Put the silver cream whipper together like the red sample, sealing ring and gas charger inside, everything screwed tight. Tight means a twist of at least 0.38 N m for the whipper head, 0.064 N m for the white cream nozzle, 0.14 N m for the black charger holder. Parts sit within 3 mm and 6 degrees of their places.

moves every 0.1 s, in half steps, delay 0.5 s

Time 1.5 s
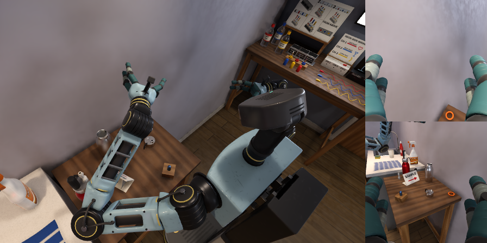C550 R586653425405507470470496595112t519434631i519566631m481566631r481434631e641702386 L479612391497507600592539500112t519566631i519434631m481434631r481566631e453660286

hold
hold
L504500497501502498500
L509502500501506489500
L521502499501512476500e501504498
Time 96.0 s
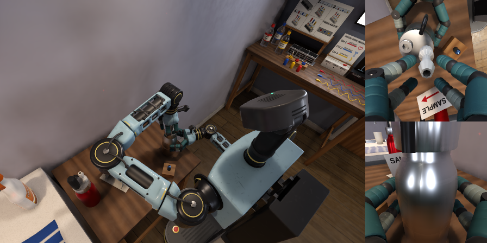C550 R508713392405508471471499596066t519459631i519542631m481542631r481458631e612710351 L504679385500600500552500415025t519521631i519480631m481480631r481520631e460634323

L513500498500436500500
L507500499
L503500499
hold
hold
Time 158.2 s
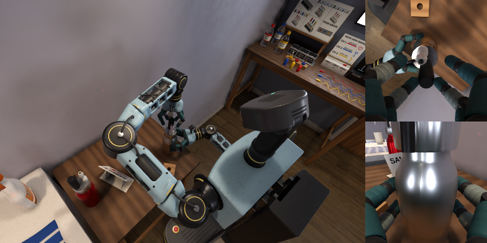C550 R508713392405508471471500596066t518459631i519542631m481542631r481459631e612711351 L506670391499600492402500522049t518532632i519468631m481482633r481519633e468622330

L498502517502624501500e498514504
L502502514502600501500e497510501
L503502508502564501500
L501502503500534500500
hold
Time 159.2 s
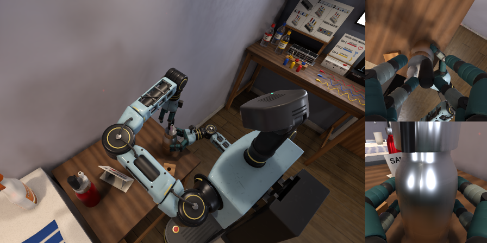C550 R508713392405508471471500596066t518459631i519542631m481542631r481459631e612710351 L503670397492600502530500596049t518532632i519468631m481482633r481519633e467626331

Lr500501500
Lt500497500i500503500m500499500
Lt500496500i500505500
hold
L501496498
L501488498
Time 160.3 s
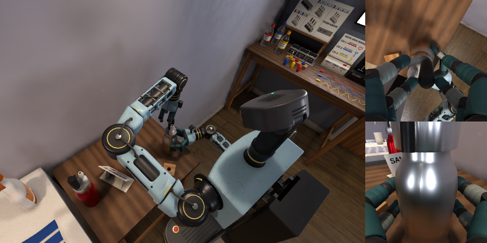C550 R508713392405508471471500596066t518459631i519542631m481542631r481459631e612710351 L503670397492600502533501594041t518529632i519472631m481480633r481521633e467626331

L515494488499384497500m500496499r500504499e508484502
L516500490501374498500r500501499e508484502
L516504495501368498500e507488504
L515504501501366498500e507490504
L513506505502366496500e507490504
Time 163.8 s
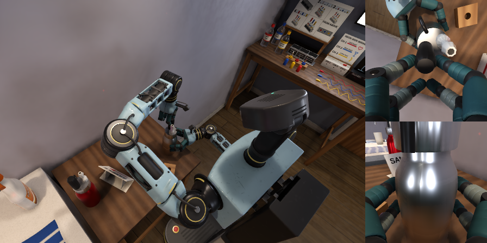C550 R508713392405508471471500596066t518459631i519542631m481542631r481459631e612710351 L503674397500600499463499407020t518517631i519481632m481494627r481506627e469618329

L515500510502608501500e508512515
L518500509502620501500e507516517
L521500507500626500500e507516517
L522500505500628500500e507516517
L522500500500630500500e504516513
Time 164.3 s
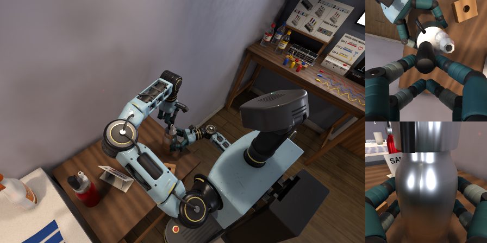C550 R508713392405508471471500596066t518459631i519542631m481542631r481459631e612710351 L503674398500600500444500417020t518517631i519481632m481495627r481506627e469619330

L522500496502624501500e502514510
L520500492500612500500e501514507
L515500492500596500500e500512504
L514500491500582500500e499510502
L511500492500566500500
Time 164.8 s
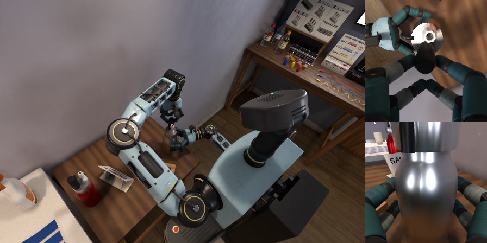C550 R508713392405508471471500596066t518459631i519542631m481542631r481458631e612711351 L506675400500600500401500484020t518517631i519481632m481495627r481506627e470622333

L506500492500550500500
L505500494500534500500
hold
hold
Li500527487m500511494r500489494
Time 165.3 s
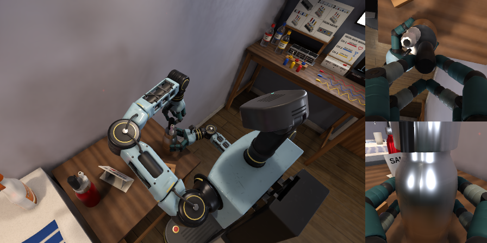C550 R508713392405508471471499596066t518459631i519542631m481542631r481458631e612711351 L510675400500600500418500557020t519517631i519481632m481495627r481506627e470624334

hold
hold
L500500496500510500500
L501500494500520500500
L502500492500526500500
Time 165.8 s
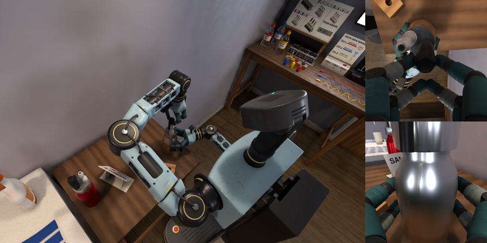C550 R508713392405508471471499596066t518459631i519542631m481542631r481458631e612711351 L511675399500600500434500575020t519517631i519481632m481495627r481506627e470625334

L502500492500528500500
L501500494500520500500
hold
Lt499482493i501527487
hold
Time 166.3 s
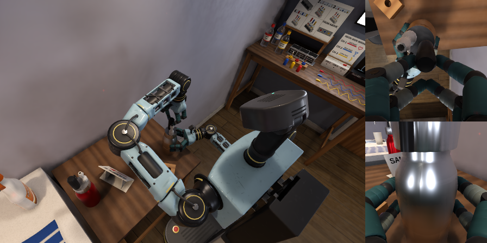C550 R508713392405508471471499596066t518459631i519542631m481542631r481458631e612711351 L511675399500600500437500578020t519517631i519481631m481495627r481506627e470626334

hold
Lt500491497i501515495m500506497r500494497
Lt501500500i500500499m500499500r500499500
Lt500502500i500498500m500498500r500502500
Lt500504500i500496500m500496500r500504500
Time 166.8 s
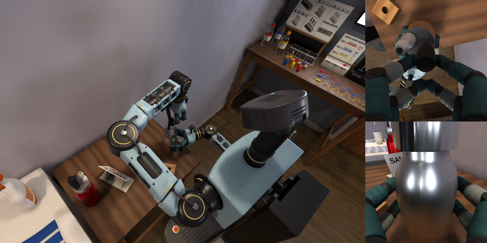C550 R508713392405508471471499596066t518459631i519542631m481542631r481458631e612711351 L512675398500600500448500585020t519517631i519481631m481495627r481506627e470626334

Lt499510500i500490500m500487502r500514502
Lt499510500m500484503r500516503
Lt499506500i500490500m500485503r500515503
Lt500501499i500490500m500490502r500510502
Li500490500m500494501r500506501
Lt500499500
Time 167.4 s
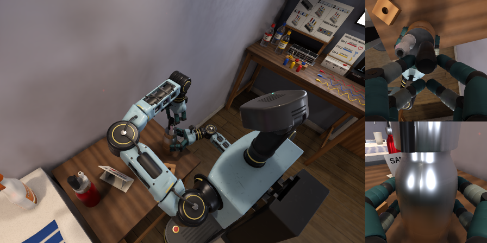C550 R508713392405508471471500596066t518459631i519542631m481542631r481458631e612711351 L511675398500600500448500585026t519521631i519479631m481491627r481509627e470626334

Li500492500m500498500
L499498497
hold
Li500498501
L501494498500494500500m500499500r500501500
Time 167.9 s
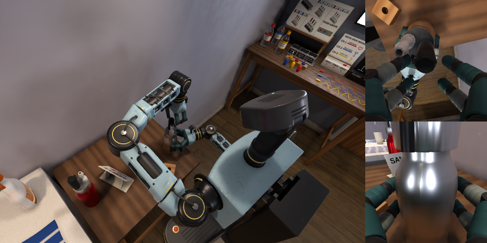C550 R508713392405508471471499596066t518459631i519542631m481542631r481458631e612711351 L511675398500600500448500585041t519528631i519471631m481474631r481526631e470626334

L500488500500482500500i500500501
L499480502500470500500
L496474503500462500500i500502500e505480498
L495480504500460500500i500505500
L495498504500458500500i500506500
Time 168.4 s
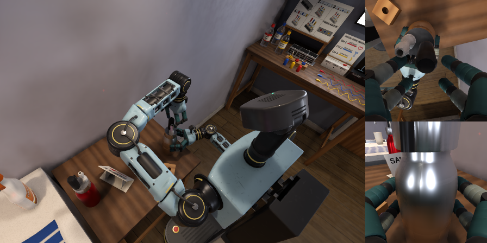C550 R508713392405508471471499596066t518459631i519542631m481542631r481458631e612711351 L511674398500600500448500585045t518528631i519467631m481473631r481526631e470626334

L495514504500458500500
L496524503500458500500
L496520503500466500500
hold
L500504500500490500500
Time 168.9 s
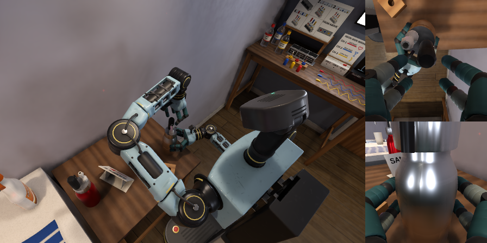C550 R508713392405508471471500596066t518459631i519542631m481542631r481458631e612711351 L511671399500600500430500572043t518528631i519469631m481472631r481527631e470624334

hold
L501500498
hold
Lt500493500i500507500m500505501r500495501
Lt500487500i500513500m500511501r500489501
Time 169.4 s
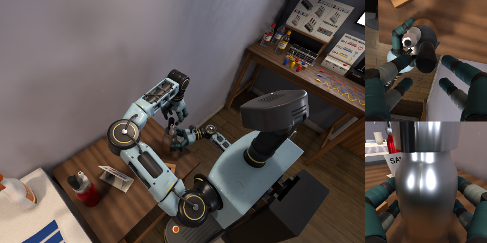C550 R508713392405508471471500596066t518459631i519542631m481542631r481458631e612711351 L510674399500600500415500553039t518528631i519472631m481472631r481527631e470624334

Lt500487499m500512500r500489500
Lt500497499i500505499m500505499r500495499
Lt500491496i500515494m500513495r500487495
Lt500482491i500528485m500524487r500476487
Lt500477488i500534480m500530482r500470482
L501498498500502500500t500478489m500521487r500479487
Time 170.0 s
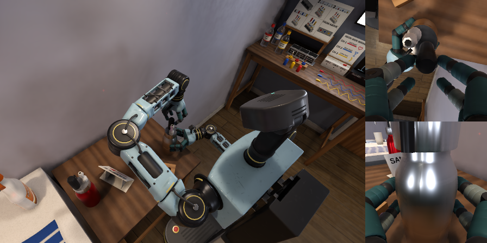C550 R508713392405508471471500596066t518459631i519542631m481542631r481458631e612711351 L510674399500600500415500552028t518522631i519477632m481476631r481524631e470625334

L501498498499506502500t500476489i500535480m500519489r500481489
L502498496499512502500
L504498497499520502500
L505498496500528500500
L505498496500530500500
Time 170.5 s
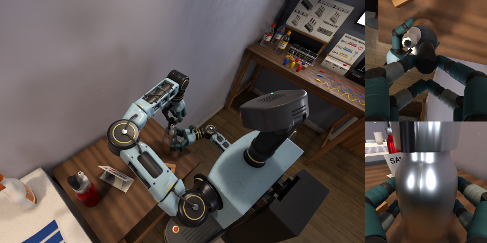C550 R508713392405508471471500596066t518459631i519542631m481542631r481458631e612711351 L510675399501600500415500552019t518518630i519482631m481495625r481505625e470625334

L503498495500524500500
Le501494498
hold
hold
hold
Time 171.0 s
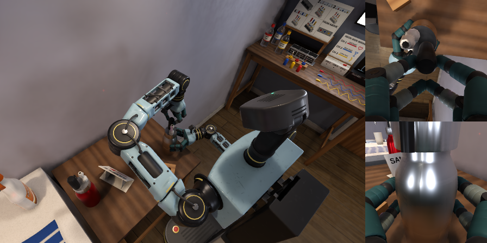C550 R508713392405508471471500596066t518459631i519542631m481542631r481458631e612711351 L510675399500600500421500562019t519518630i519482631m481495626r481505626e470625334

hold
L502498496502520501500
L504498493502534501500
L504498493500534500500
hold
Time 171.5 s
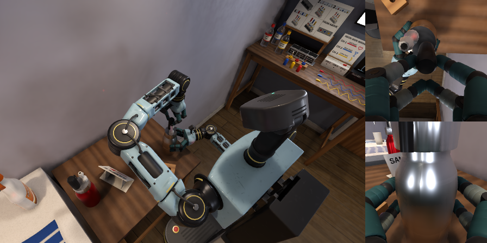C550 R508713392405508471471500596066t518459631i519542631m481542631r481458631e612710351 L510675399500600500426500567019t519518630i519482631m481495626r481505626e470625334

L503498499
Lt499477490i501535479r500481488
hold
hold
Rt500514499i500480497m500479498r500520498 Lt500488496i501520492m500510495r500490495
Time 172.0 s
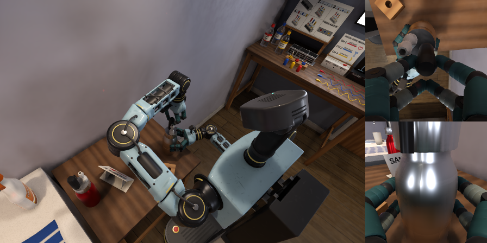C550 R508713392404508472471500596066t518459631i519542631m481542631r481458631e612710351 L511675398500600500436500577019t519517630i519482631m481495626r481505626e470625334

Rt500499500i500500501m500499500r500499500 Lt501500500i500499500m500501500r500500501
Rt500498500i500502500m500502500r500498500 Lt500502500i500498500m500498500r500502500
Rt500496500i500504500m500504500r500496500 Lt500504500i500496500m500496500r500504500
Rt500490500i500509500m500510500r500491500 Lt499511500i500490500m500486502r500514502
Rt500476499i500522499m500523499r500477499 Lt499526500i500476499m500471504r500529504
